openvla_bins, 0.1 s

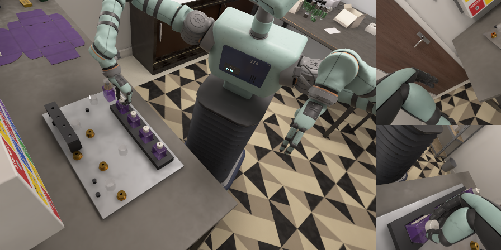R -256 -98 931, -32 60 73, 82 56 -11, 13, tips 12 25 105, 21 50 106, 5 52 105. L 270 31 635, -14 62 77, 49 -63 60, 81, tips 13 10 103, 18 -89 104, 3 -90 105. Base. Camera 784, 14 -62 -77

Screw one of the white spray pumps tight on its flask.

127 128 128 122 154 161 1 128 128 128 128 128 128 128 128 128 128 128 128 128 128 128 255 128 128 128 128 128 128 128 128 128 128 128 128
